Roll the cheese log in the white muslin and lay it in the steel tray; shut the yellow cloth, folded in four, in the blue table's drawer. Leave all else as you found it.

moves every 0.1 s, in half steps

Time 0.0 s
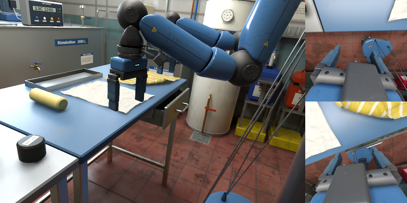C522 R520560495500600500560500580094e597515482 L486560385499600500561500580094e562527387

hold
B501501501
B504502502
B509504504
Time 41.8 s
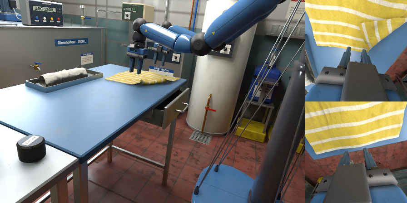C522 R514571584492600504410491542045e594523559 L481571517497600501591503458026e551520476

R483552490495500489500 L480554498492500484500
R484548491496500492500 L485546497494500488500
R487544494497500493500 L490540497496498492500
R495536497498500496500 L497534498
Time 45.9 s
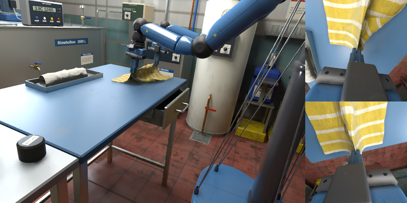C522 R510567583487599506410486542003e593522558 L479566515487599506590514458002e554523473

R494412505511502520500 L486414502509500521500
R490414507511500520500 L485416504509500521500
R489416509511500523500 L485416504509500521500
R494424505511500523500 L493424503509500521500
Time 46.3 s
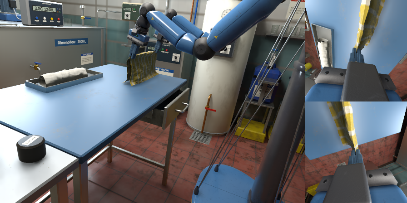C522 R508548584470595514415467541003e595524557 L476548517471595514586532459002e556525472

R519468494508500516500 L519466491507500517500
R546516481506500509500 L543516477505500511500
R557544475504502505500 L555544471504500508500
R557554475504502505500 L557554472503500507500
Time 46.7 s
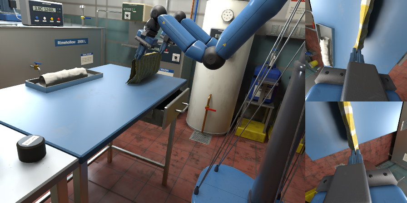C522 R517551580464592517417460540003e605532553 L485551512464591518583541461002e565533467

R555556475504500505500 L553558474501500506500
R551556477502500504500 L550558474502500504500
R549556479502500504500 L549556476502498504500
R549558479502500504500 L549556476501498506500
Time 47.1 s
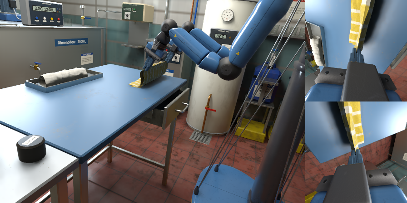C522 R528563575460590518419456539003e621540548 L496563507460590519581544462002e581541459

R551556477504500505500 L549556476501500506500
R551554477504500505500 L547556475502500504500
R543548481 L541550477502500504500
R535542486503500502500 L536542481
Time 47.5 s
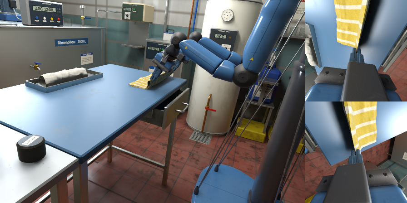C522 R538573570457588520420453538003e637544544 L506574502457588521580547462002e594545451

R529538486503500502500 L529538484500500503500
R528536488500502503500 L525534486500500503500
R527534490500502503500 L526534487500500503500
R527530490503500502528 L526532487500500503528
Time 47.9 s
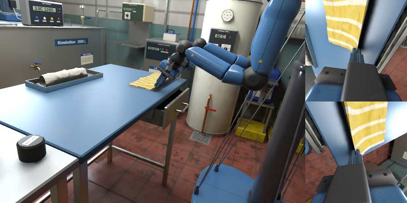C522 R544581567455587521422451538003e646546542 L512581499456587522579549463002e603546446

R521518491 L520518489
R513504495 L513504492
R510498497 L509498494
R507494497 L507494497
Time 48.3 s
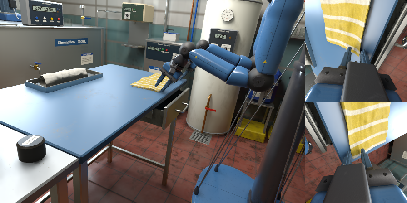C522 R547581566455587522422450537031e650546541 L514581498455587522578550463030e607546443

R507484497498500496500 L507486497500500497500
R508476496496500492500 L508476496497500493500
R508466496494500488500 L508466496494500488500
R508458496493500485500 L507458497492500484500
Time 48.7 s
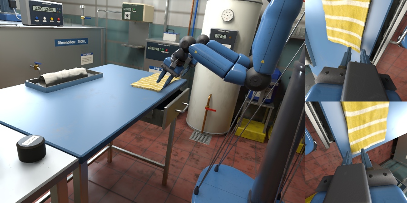C522 R548575565461590519419457539031e648546542 L516575497461590519581543461030e604546445

R508456496492500484500 L507456497492500484500
R507458497492500484500 L507458497492500484500
R504474498495500489500 L507474497
R501492498
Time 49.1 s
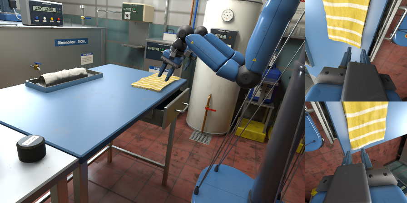C522 R549568565469594515415466540031e640545543 L517568497469594515585535460030e598545449

L501500498
hold
hold
hold
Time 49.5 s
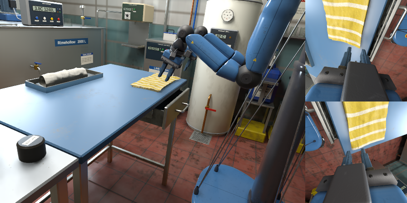C522 R550568565469594515415466540031e640545543 L517568496469594515585535460030e597545449

L499500502
R497502500 L498502503
hold
hold
hold
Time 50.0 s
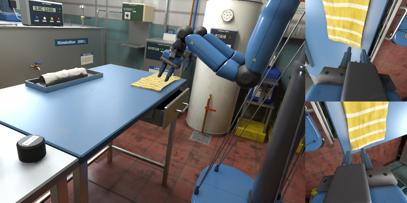C522 R549568565469594515415466540031e639545543 L517568497469594515585534460030e597545449

R489500495497514500540 L539506491502500504510
R478502489494528498500 L578516484504500508500
R476502485492534497500 L594518481505500511500
R477502484492534497500 L593518483505500511500
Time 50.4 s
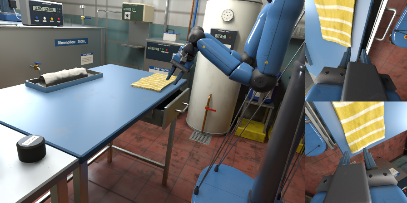C522 R545569563473595516423469556052e634544543 L530571494464592517583540460039e611545439

R476504483492532497500 L589522485506500509500
R473504486492532497500 L584530489506500509500
R475504487492534497500 L570550501504500508500
R473504486492534497500 L556570515504500505500
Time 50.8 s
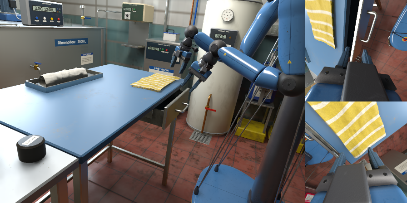C522 R540570559480596517439474575071e626542543 L549579493457588520580547462040e625541421

R473504486491532499500 L540580526502500504500
R473502486491532499500 L527584531
R474504484491532496500 L512582531502500501500
R474504484491532496500 L501574526
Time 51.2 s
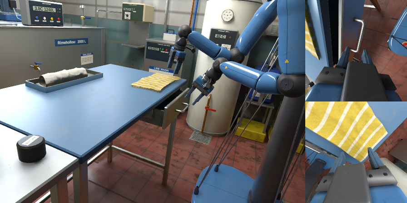C522 R534571556486598515460481590071e618539543 L555597499455587521579550463040e621541417

R476502485492532497500 L491564520
R476502485494534498500 L480554515
R474502484492534497500 L477542511
R474502484491532499500 L483530507502502501460
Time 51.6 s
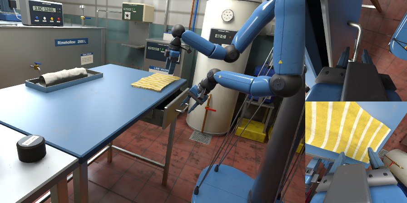C522 R528572553492599512484487598071e610535543 L551609502455587521579550463040e618543423

R474502484491532499500 L492516504
R474504484492532497500 L499504502500500500500
R473502483492532497500
R473502483492532497500
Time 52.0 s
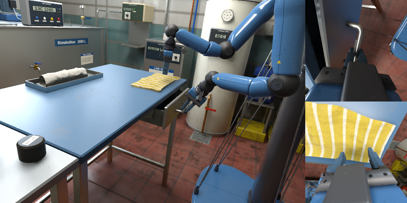C522 R522572549496600507509493599071e603531542 L550612503455587521578550463011e618543424

R474502484491534499500
R474502484491534499500
R474502484492532497500
R477502484492530497500
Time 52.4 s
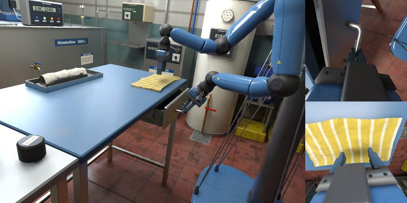C522 R517573546499600503531498595071e596526542 L550612503455587521578550463012e618543424

R485502490496518499500
hold
hold
R502500501500500500500
hold
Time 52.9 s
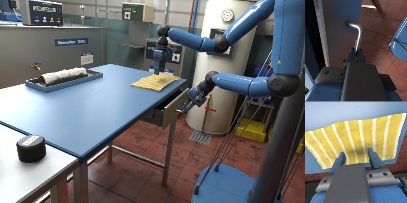C522 R515573544500600500542500591071e594525542 L550612503455587521578550463012e618543424

hold
R499522502 L508498496
R499544502 L517498490
R500548500 L533500484496500495500
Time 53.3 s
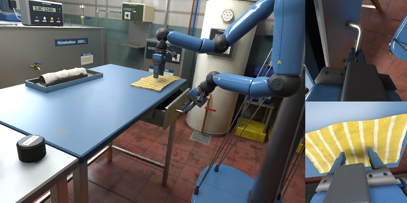C522 R514580545501600500542500591071e594525542 L552612502455587521578550463012e618542423

R501538498 L546500476495500489500
R501530498 L554500472495500487500
R503522500 L554500472493500485500
R503512500 L553500474492500484500
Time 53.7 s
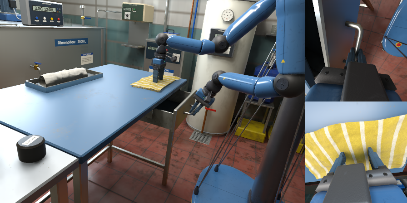C522 R514585544500600500541500591071e594525542 L563612497463591518582541461012e619541417

R503512500500500500490 L552500475493500485500
R503512500500500500490 L549500476493500485500
R503514500498500499490 L549502476493500485500
R503512500 L549502476493500485500
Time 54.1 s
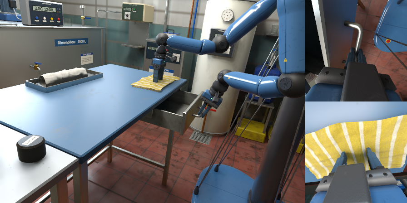C522 R514585544500600500542500591061e594524542 L573612492471595514586532460012e618539412

R503512500500500500490 L550502474492500484500
R503512500500500500490 L549502476492500484500
R506514499498500499490 L550502474493500485500
R504512501498500499490 L549502476493500485500
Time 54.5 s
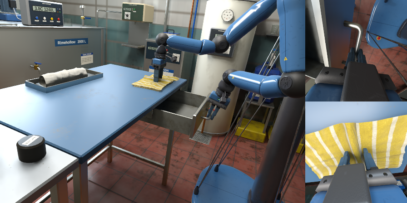C522 R514585544500600500542500591043e594525542 L584612487480598509588522458012e616537407

R504512501498500499490 L549502476492500484500
R504510498500500500490 L549502476493500485500
R504510498500500500490 L549502476493500485500
R504510498498500499490 L550502474493500483500
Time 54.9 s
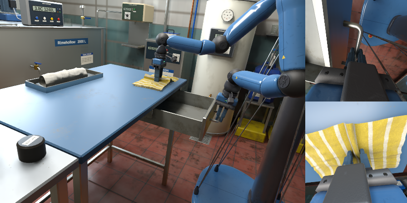C522 R514585544499600500542500591024e594525542 L594612482489599505590512458012e613536403

R504510501498500499490 L548502478493500485500
R504502501 L530502485495500489500
R503494500501500498492
R501490498500500500492
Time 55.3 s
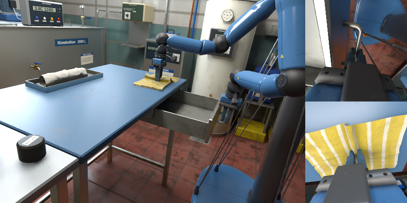C522 R514584544500600500542500591012e594525542 L599612480495600503590506457012e611535401

R500486500500500500494
R502490501500500500494
R500494500500500500495
hold
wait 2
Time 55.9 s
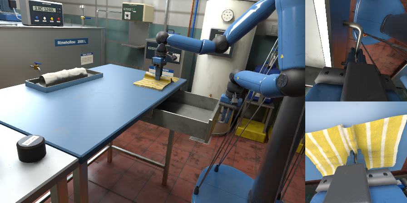C522 R514583544500600500542500591010e594525542 L599612480495600503590505457012e611535401

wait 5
R503498500
hold
hold
hold
R501502498500500500510
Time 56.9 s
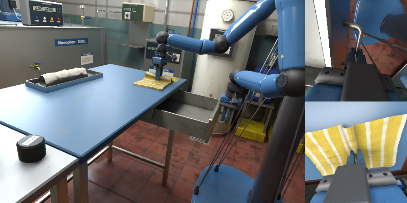C522 R514583544500600500542500591010e594525542 L599612480495600503590505457012e611535401

R501504498
R500502497
R499500494
R497498490
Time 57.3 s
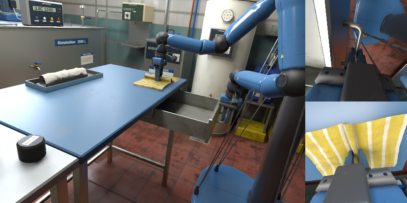C522 R514584543500600500542500591020e594525542 L599612480495600503590505457012e611535401

R495498489
R495498489
R497500490500498500480
R499498494
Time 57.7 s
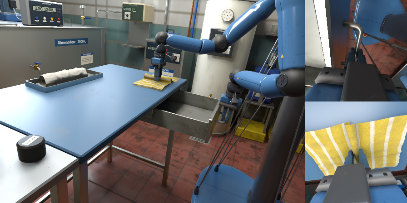C522 R513583542500600500541500591021e593524541 L599612480495600503590505457012e611535401

R500494497
hold
hold
hold
hold
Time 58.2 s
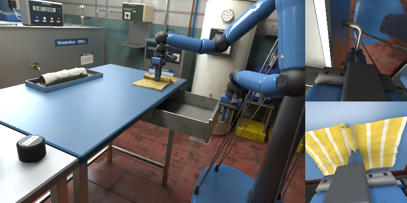C522 R513583541500600500541500591003e593524541 L599612480495600503590505457012e611535401

R502472501
R503444500500502503500
R504420498503502507500
R507406497505502511500
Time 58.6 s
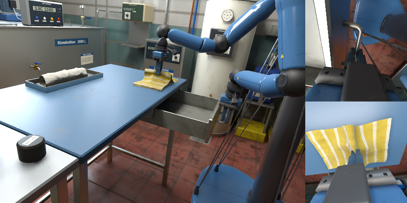C522 R513575541498600500542500591003e594525541 L599612480495600503590505457012e611535401

R507398497506502512500
R507398497507500515500
R506406495507500522500
R512420494505500531500
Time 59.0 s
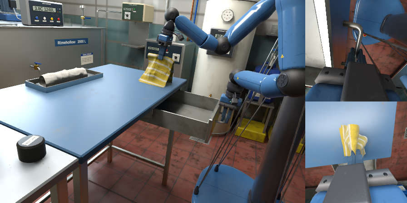C522 R515550540484599505542502591003e596527539 L599612480496600503590505457012e611535401

R535440486504500532500
R562458478505500531500
R582478470504498525500
R595494467502498518500
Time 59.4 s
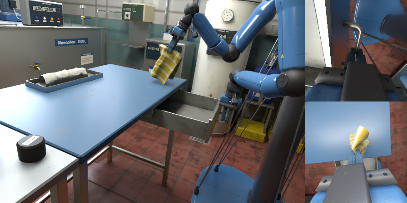C522 R527540536462592508540509591003e611536537 L599612480496600503590505457012e611535401

R599502465500498514500
R600502466499498512500
R600502466499498512500
R599508465499500509500
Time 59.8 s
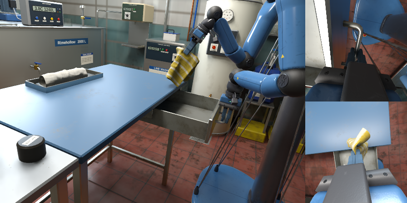C522 R549540529452587507538513592003e634544537 L599612480496600503590505457012e611535401

R592528467496500499500
R579552475494498488500
R552574485493500475500
R528586495493502468500 L501502498
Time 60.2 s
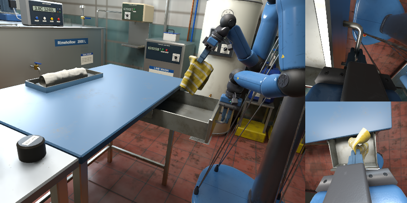C522 R566551524459591504539514591003e650546540 L599612480496600503590505457012e611535401

R516590499494502464500
R513592499495500462500
R511590495494500464500
R508590489494500467500
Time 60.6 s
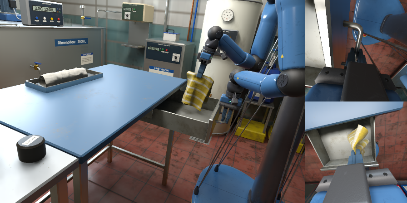C522 R568569523483598501542507591003e648546540 L599612480496600503590505457012e611535401

R495586472499500474500
R483580458502500484500
R474574447500500493500
R470570442
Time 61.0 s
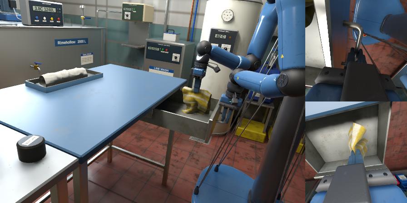C522 R565590515501600500543500590003e640545538 L599612480496600503590505457012e611535401

R467566442
R466562444
R470554449
R474546454
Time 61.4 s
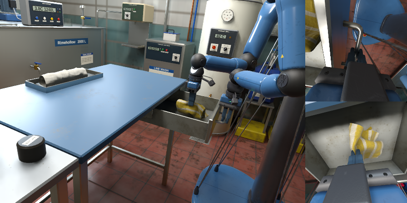C522 R559603504501600500543500590003e632543533 L599612480496600502590505457012e611535401

R474544457
R476542458
R476542458
R476540461500500500527
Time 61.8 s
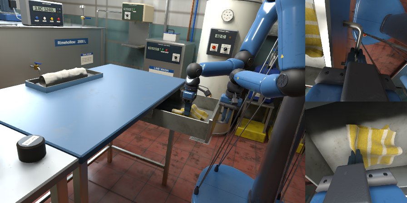C522 R554613494500600500543500590003e624540527 L599612480496600502590505457012e611535401

R482522473
R493506485
R497494490
R497488493
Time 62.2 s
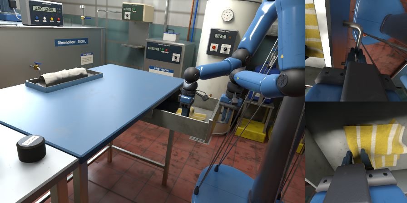C522 R551617489501600500543500590030e619538524 L599612480496600502590505457012e611535401

R496482495
R500474497
R506446512
R515422528
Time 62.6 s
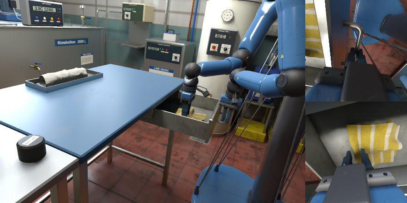C522 R551609489500600500543500590030e621539525 L599612480496600502590505457012e611535401

R516410536
R518410537
R519410538
R518418537
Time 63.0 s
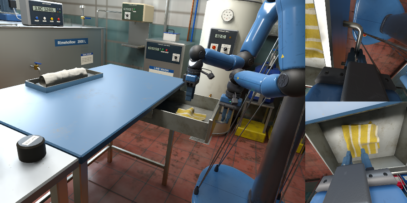C522 R554592496500600499543501590030e627541530 L599612480496600502590505457012e611535401

R513448524
hold
hold
hold
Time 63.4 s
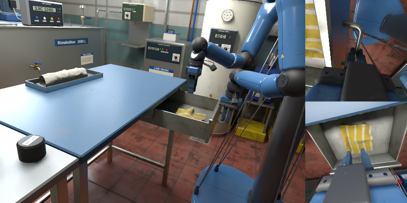C522 R556583500500600500543500590030e628542531 L599612480496600502590505457012e611535401

R501506506500484500522
R505512511500468500500
R508514513500464500500
R506514512502464501500
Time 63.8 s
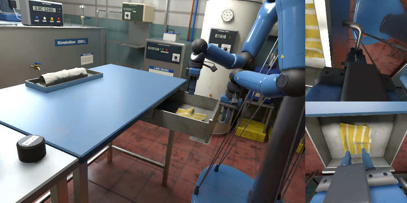C522 R557585502501600500525500597043e629542532 L599612480496600502590505457012e611535401

R506514512502464501500
R506514512500464500500
R506514512500462500500
R506514512500462500500
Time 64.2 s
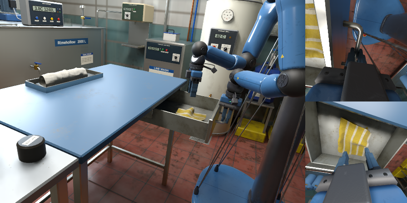C522 R558589505500600500496500600052e632543533 L599612480496600502590505457012e611535401

R506514512500464500500
R506514512500464500500
R506516512500464500500
R505516511500464500500
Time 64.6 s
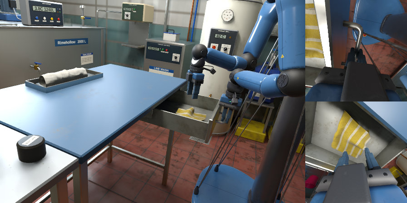C522 R559592508500600500469500595052e634544534 L599612480496600502590505457012e611535401

R506516509500464500500
R506516509500462500500
R506518509500462500500
R506522509500464500500
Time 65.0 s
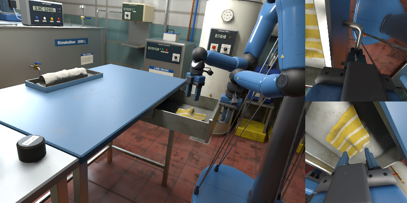C522 R560596510500600500443500582052e636544535 L599612480496600502590505457012e611535401

R506524509500464500500
R503522510499464502500
R504522508500464500500
R504524508500464500500
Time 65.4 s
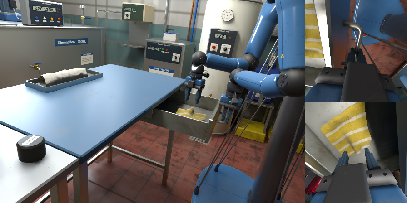C522 R561601512500600500425500566052e637544536 L599612480496600502590505457012e611535401

R503524507500464500500
R504522505502466501500
R504514505502478501500
R502504501
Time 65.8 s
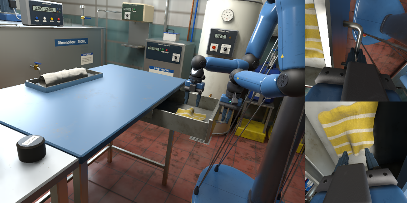C522 R562606513500600500410500543052e638545537 L599612480496600502590505457012e611535401

hold
hold
R500526500
R499550502
